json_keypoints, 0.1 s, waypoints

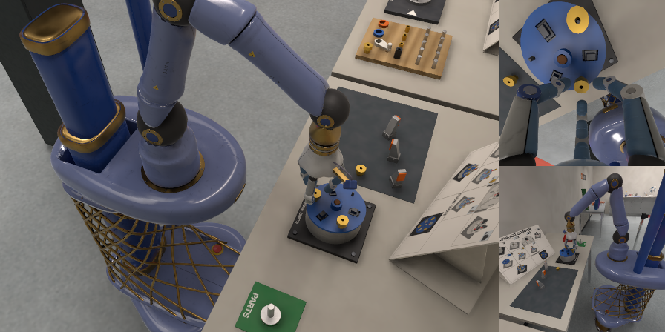R 420 41 961, 0 0 -100, -88 -48 0, 38, tips 0 -27 147, 23 13 147, -23 13 147. Base. Camera 550 -569 1817, -27 56 -78, 91 42 -2
{"arm": {"points": [420.1, 41.6, 1080.8, 445.6, 54.9, 960.8, 394.9, 27.3, 960.8], "thumb": [0.0, -26.8, 146.8], "index": [23.4, 13.5, 146.8], "middle": [-23.2, 13.4, 146.6]}, "base": [0.0, 0.0, 0.000]}

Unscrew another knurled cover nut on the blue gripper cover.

{"arm": {"points": [420.4, 42.4, 1066.8, 440.1, 53.3, 946.8, 400.8, 31.3, 946.8], "thumb": [0.0, -20.0, 146.8], "index": [16.8, 9.7, 146.8], "middle": [-16.8, 10.3, 146.7]}, "base": [0.5, 0.0, 0.000]}
